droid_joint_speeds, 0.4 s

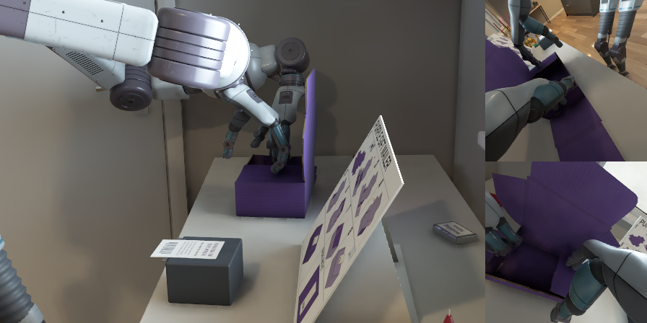R joints 90 3 -98 98 50 -94 113, 555 236 124, -18 5 -98, 95 -27 -18, 102, tips 22 -2 153, 29 120 156, 6 119 154. L joints 39 45 -12 82 75 -101 -88, 619 471 74, 3 16 -99, 11 98 16, 0, tips 83 -118 98, 36 -101 131, 6 -105 138. Torso joints 534. Base. Camera 671 -1273 543, -9 96 -27, 100 8 -4

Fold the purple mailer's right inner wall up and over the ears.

[0.13, 0.28, -0.08, 0.10, 0.20, 0.72, -1.38, 0.21, 0.000, 0.014, 0.000, 0.000, 0.003, 0.000, 0.000, -0.016, 0.000, 0.00, 0.00, 0.00, 0.00, 0.00, 0.00, 0.00, 1.00, 0.000, 0.000, 0.000, -0.003, -0.001, -0.002, 0.002, 0.002, -0.002, -0.001, 0.000, 0.000, 0.000]
